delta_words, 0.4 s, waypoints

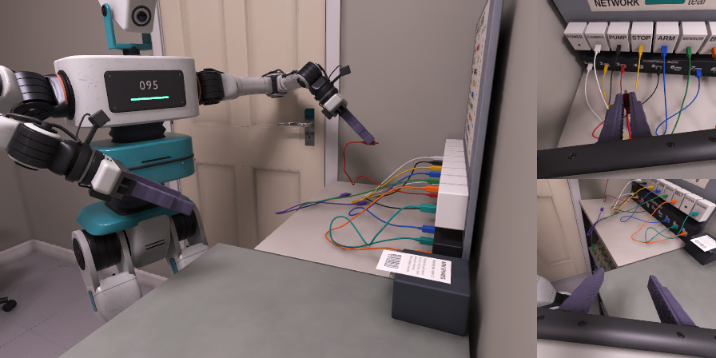R -189 227 660, 73 54 43, 51 0 -86, 80. L 293 180 1031, 66 73 -16, -23 0 -97, 11. Base. Camera 1193, -1 27 96, 100 4 0

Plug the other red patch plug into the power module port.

R right 0 L right 131 down 10 away 98 cw 2 tipright 2 close 11 B500500500
